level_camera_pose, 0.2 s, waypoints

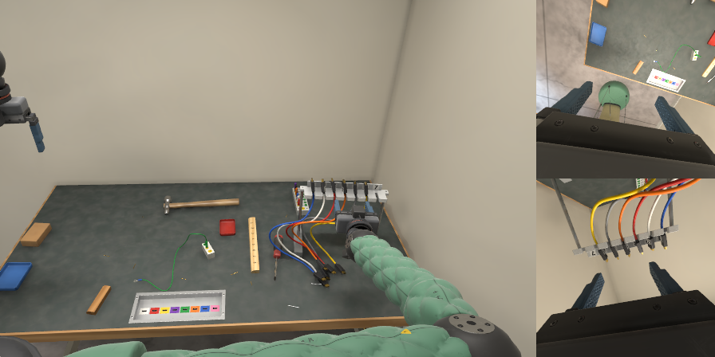R 269 705 921, 6 13 99, -100 0 6, 80. L -602 477 823, 0 100 0, 99 0 16, 110. Camera 1003, 1 56 83, 100 -3 0
R567676480506513599400500506080 L350619456500600500599500516110

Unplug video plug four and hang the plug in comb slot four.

R567675477505520598400500505080 L350620456500600500599500516110
